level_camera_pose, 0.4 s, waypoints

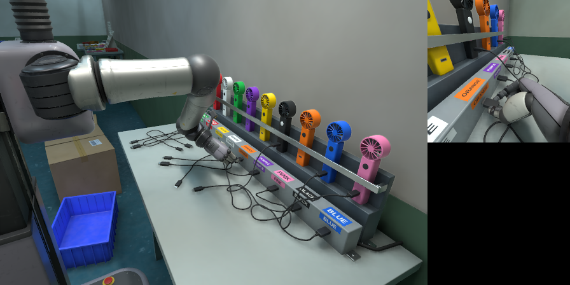R 79 430 771, 67 67 32, 41 3 -91, 4, tips 11 27 104, 13 51 105, 6 38 53, -8 36 47. Base. Camera 1269, 0 43 90, 100 -1 0
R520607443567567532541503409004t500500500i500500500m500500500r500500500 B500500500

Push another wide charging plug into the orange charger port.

R522607444567567532541503409000t509538477i509462474
